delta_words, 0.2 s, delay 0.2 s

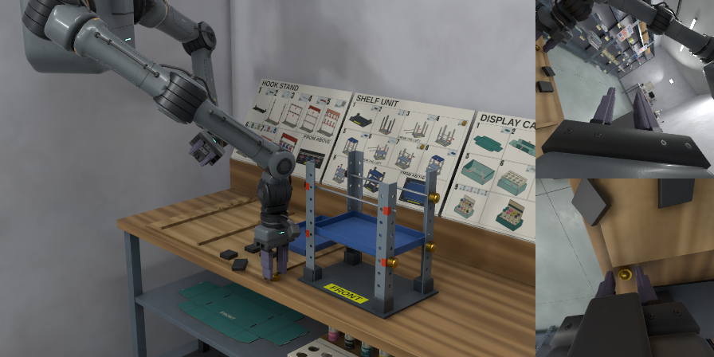R 10 729 1646, 0 100 0, 73 0 68, 38. L -196 507 1935, -15 0 -99, -69 -72 11, 34. Base. Camera 754, 0 28 96, 100 1 0

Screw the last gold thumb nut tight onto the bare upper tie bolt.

R down 12 tipaway 0 L right 0 B500500500
